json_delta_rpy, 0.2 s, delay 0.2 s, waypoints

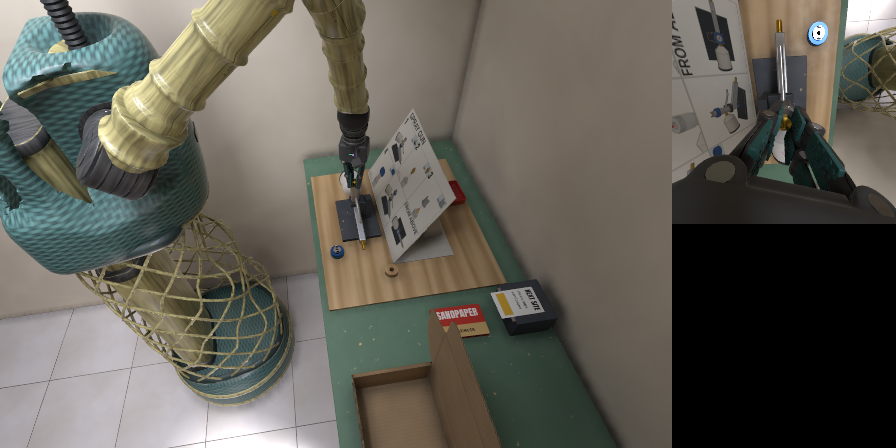R 604 -109 199, -1 0 -100, -86 51 0, 14. Base. Camera 319 -926 1014, 16 63 -76, 95 -32 -6

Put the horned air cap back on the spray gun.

{"arm": {"position": {"x": 0.3, "y": 0.1, "z": 0.1}, "rotation": {"roll": -0.1, "pitch": -0.2, "yaw": -0.7}, "grip": 0.27}, "base": {"forward": 0.3, "left": 0.0, "turn_left": 0.0}}
